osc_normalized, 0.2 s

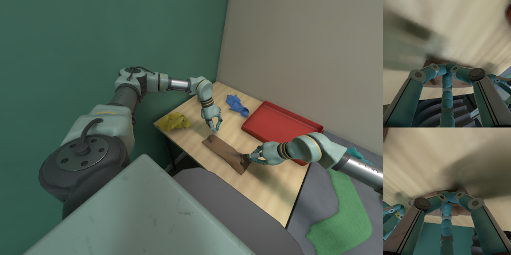R 479 8 44, 5 45 -89, -93 -31 -21, 1, tips 0 -2 147, 3 8 147, -13 6 144. L 500 227 52, 0 -45 -89, 85 -47 24, 2, tips 0 6 146, 4 -6 146, -12 -7 145. Base. Camera 85 50 590, 49 41 -77, 64 -77 0

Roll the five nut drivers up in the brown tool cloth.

[0.017, 0.000, -0.006, -0.029, 0.110, -0.203, 0.97, 0.000, 0.000, 0.000, 0.000, 0.000, 0.000, 0.000, 0.000, 0.000, 0.028, 0.000, -0.004, 0.033, 0.100, 0.187, 0.98, 0.000, 0.028, 0.010, 0.021, -0.016, 0.018, 0.007, 0.000, 0.014, 0.000, 0.000, 0.000]
